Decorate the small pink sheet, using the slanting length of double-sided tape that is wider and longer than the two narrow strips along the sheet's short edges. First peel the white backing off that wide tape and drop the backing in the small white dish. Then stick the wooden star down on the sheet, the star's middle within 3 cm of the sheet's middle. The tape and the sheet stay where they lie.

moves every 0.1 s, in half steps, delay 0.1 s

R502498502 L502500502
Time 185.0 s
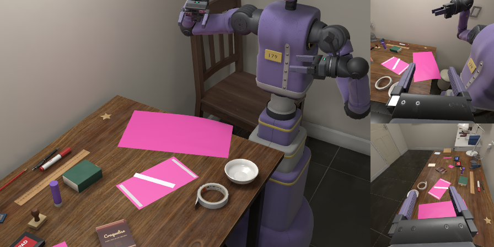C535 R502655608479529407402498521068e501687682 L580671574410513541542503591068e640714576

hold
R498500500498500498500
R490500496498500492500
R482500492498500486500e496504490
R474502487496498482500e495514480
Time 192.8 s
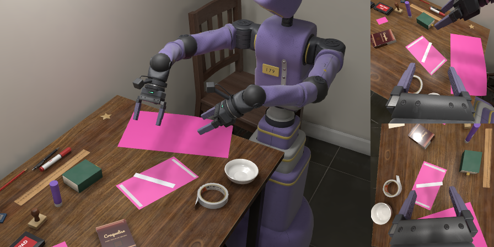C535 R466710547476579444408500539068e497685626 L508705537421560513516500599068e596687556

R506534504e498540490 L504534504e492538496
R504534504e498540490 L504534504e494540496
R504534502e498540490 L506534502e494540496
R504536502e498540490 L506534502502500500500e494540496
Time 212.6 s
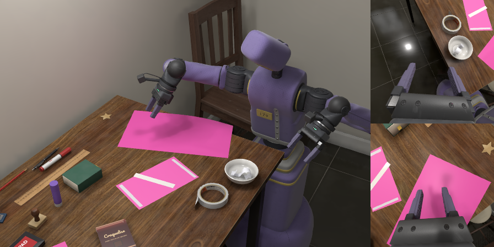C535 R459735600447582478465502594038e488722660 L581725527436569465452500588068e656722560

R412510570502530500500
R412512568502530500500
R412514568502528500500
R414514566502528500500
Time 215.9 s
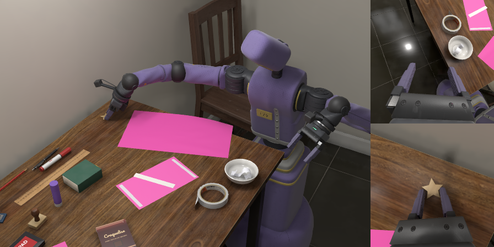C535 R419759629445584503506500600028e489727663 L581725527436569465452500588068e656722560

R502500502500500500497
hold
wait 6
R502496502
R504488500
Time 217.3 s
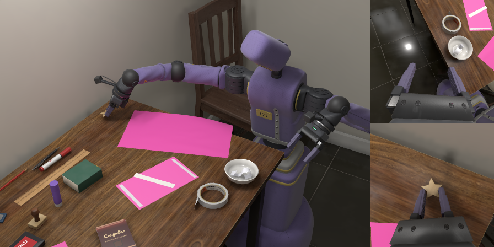C535 R421751626446584503506500600026e488725661 L581725527436569465452500588068e656722560

R535462447500484500500
R544474433500476500500
R550484423500470500500
R554490417500466500500
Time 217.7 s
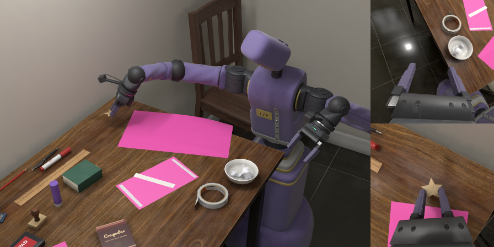C535 R429745612446584494489500599026e488723657 L581725527436569465452500588068e656721560

R554494413498464500500
R556496413498464500500
R556496415500464500500
R556498415500464498500
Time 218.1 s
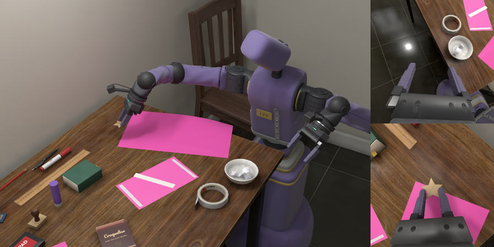C535 R440744593449584480463500593026e487723651 L581725527436569465452500588068e656721560

R556498413498464498500
R556500413498464500500
R556502415500464500500e505496448
R556502417500464500500e507494444
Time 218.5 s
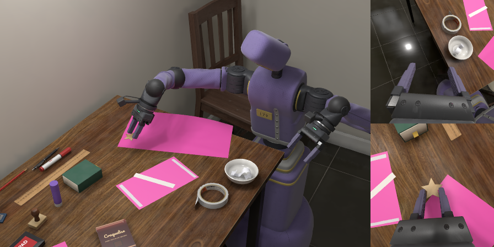C535 R452744573456584467440500580026e487722641 L581725527436569465452500588068e657721560

R558502416498464500500e510496438
R556504415498464500500
R556504415498464500500
R556504419498466500500
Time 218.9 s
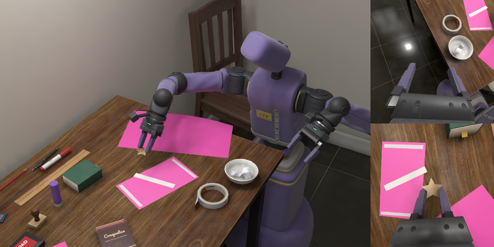C535 R464745554467584457420500561026e489722628 L581725527436569465452500588068e656722560

R552510425498468500500
R546518433500470500500
R533528455500480500500
R519536476498488500500
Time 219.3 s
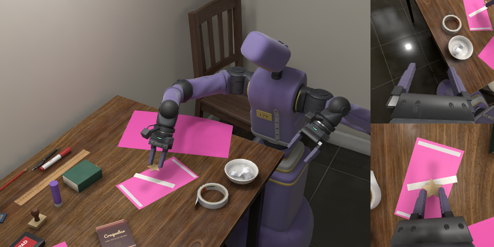C535 R473749539476584451410499543026e494723617 L581725527436569465452500588068e656722560

R508532492
R502522502
hold
hold
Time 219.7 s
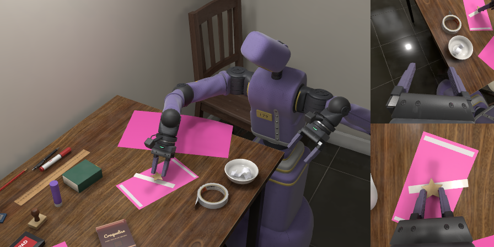C535 R474755538477584450409500541026e494726617 L581725527436569465452500588068e656722560

R502500502
hold
hold
R500504502
R498512500
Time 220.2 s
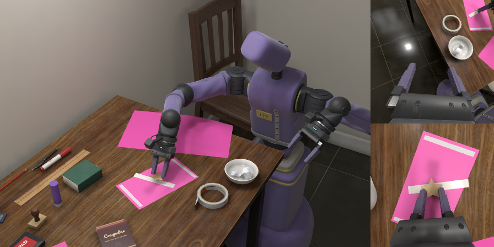C535 R474755538478584450409500541026e494726616 L581725527436569465452500588068e656722560

R500512500
R500510502
R502506504
R500504504
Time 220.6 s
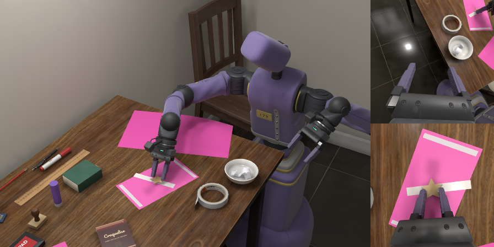C535 R474758537478584450409500541026e494727616 L581725527436569465452500588068e656722560

hold
R502500504500500500509
hold
hold
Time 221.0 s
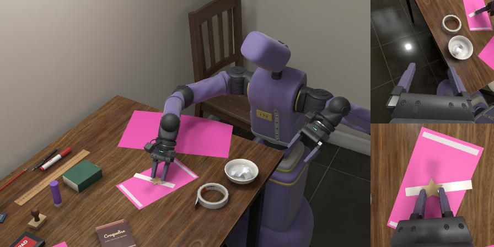C535 R474758537478584450409500541026e494727616 L581725527436569465452500588068e656722560

hold
R502496502
R502488502
R500482504
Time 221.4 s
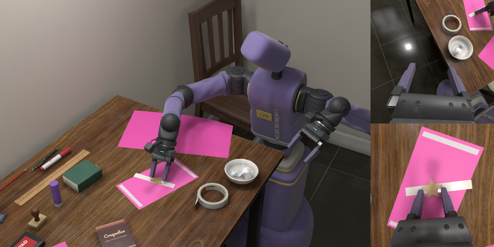C535 R474758537478584450409500541035e494727616 L581725527436569465452500588068e656722560

R500486504
hold
hold
R502500504
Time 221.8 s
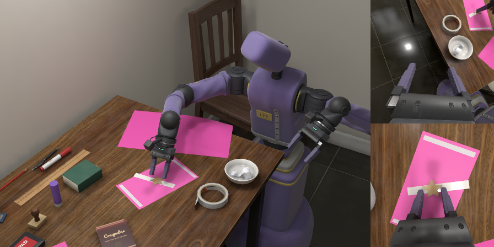C535 R473756537478584450409500541035e494726616 L581725527436569465452500588068e656722560

hold
R502498502500500500465
R500496498
R496494494
R496496490
R496500492
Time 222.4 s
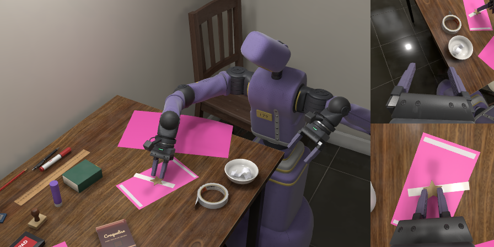C535 R473755536478584450409500541005e496725613 L581725527436569465452500588068e656722560

R498502496
R500504502
R502506504
R502506504
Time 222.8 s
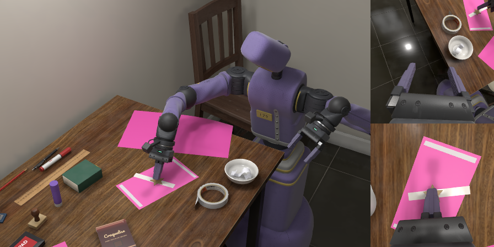C535 R472756534478584450409500541000e496726612 L581725527436569465452500588068e656722560

R502506504
R502506504
R500506504
R500506504
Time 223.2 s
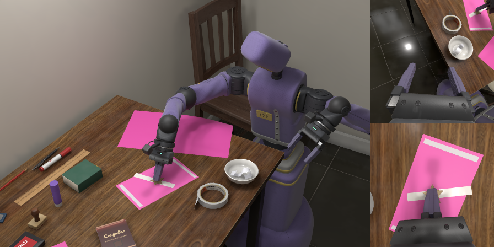C535 R472758534478584450409500541000e496727612 L581725527436569465452500588068e656722560

R502504504
hold
hold
R502496504
R502488504
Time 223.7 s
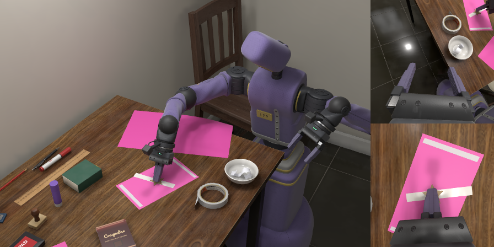C535 R472758534477584450409500541000e496727612 L581725527436569465452500588068e656722560

R502470506498500500500
R506456512498500500540
R511450530496500502540
R517446546494500502540
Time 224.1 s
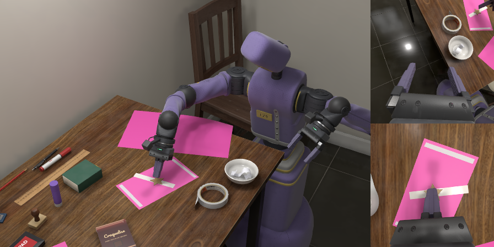C535 R473751536477583449409500541000e495723616 L581725527436569465452500588068e656722560

R523442557492500502540
R526442563492500504540
R526444565492500504539
R524450561492500502500
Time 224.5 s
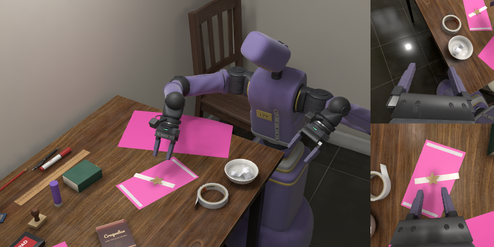C535 R478739548474579444409499541051e489721629 L581725527436569465452500588068e656722560

R519460545494500502500
R513474528
R508488514
R502496506
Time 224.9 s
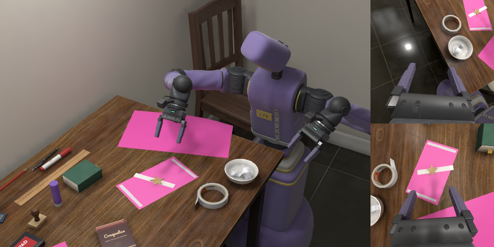C535 R482731556473576441409500541068e488719634 L581725527436569465452500588068e656722560

hold
hold
R502500502498500500500
hold
hold
